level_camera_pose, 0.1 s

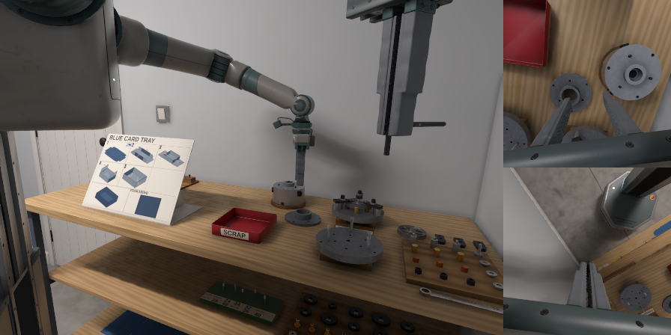R 156 20 317, 0 100 0, -42 0 91, 4. L 173 261 995, 0 100 0, 10 0 100, 62. Base. Camera 390, 0 21 98, 100 -1 0
R539505329500600500458500591004 L543565499500600500510500600062 B500500500

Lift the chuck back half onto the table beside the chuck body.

R539505329500600500458500591000 L540560515500600499502501600062
